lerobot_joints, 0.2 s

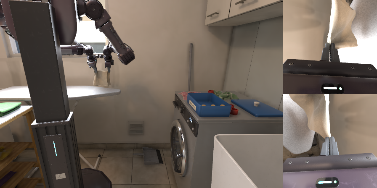R joints 6 36 -5 104 -60 -57 -3, 525 -306 198, 51 -2 -86, 84 -17 51, 2. L joints 41 -10 -58 64 -28 -68 -14, 546 -190 199, 48 -16 -86, -85 17 -51, 2. Torso joints 945. Base. Camera -879 -273 407, 93 -22 -30, -23 -97 0
{"right_j1.pos": 5.6, "right_j2.pos": 35.8, "right_j3.pos": -4.9, "right_j4.pos": 103.8, "right_j5.pos": -60.2, "right_j6.pos": -57.2, "right_j7.pos": -3.2, "right_grip.pos": 2, "left_j1.pos": 41.2, "left_j2.pos": -9.6, "left_j3.pos": -57.9, "left_j4.pos": 64.1, "left_j5.pos": -28.5, "left_j6.pos": -67.7, "left_j7.pos": -13.9, "left_grip.pos": 2, "t1.pos": 945.2, "forward.pos": 0.0, "left.pos": 0.0, "turn_left.pos": 0.0}

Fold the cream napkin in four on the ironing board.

{"right_j1.pos": 7.4, "right_j2.pos": 34.8, "right_j3.pos": -6.2, "right_j4.pos": 102.5, "right_j5.pos": -60.1, "right_j6.pos": -58.5, "right_j7.pos": -3.3, "right_grip.pos": 0, "left_j1.pos": 41.4, "left_j2.pos": -9.1, "left_j3.pos": -57.1, "left_j4.pos": 63.6, "left_j5.pos": -28.9, "left_j6.pos": -66.9, "left_j7.pos": -14.3, "left_grip.pos": 5, "t1.pos": 945.2, "forward.pos": -0.2, "left.pos": -0.3, "turn_left.pos": 0.0}
